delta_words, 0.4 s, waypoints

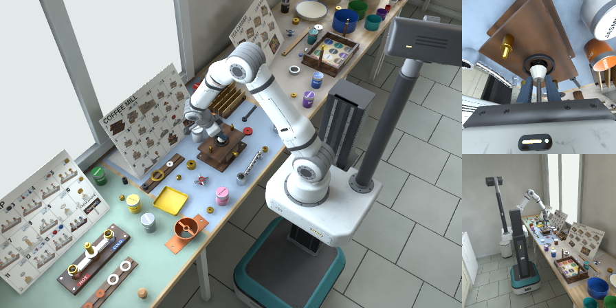R -35 1296 1129, 45 87 20, -41 0 91, 24. Base. Camera 1410, 0 78 62, 100 0 0

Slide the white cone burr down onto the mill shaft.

R down 2 tipaway 0 open 18 B500500500
